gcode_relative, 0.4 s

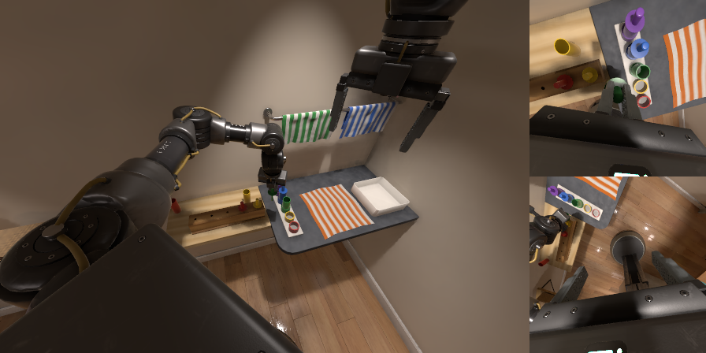R 454 56 618, 0 0 -100, 0 -100 0, 110. L 577 319 200, 22 10 -97, 37 -93 -1, 15. Base. Head 35 44. Camera 118 47 779, 60 41 -69, 57 -82 0

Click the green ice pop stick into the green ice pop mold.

T2 G91 G1 X47.1 Y-37.2 Z-10.6 A0.0 B0.0 C0.0 S0.0
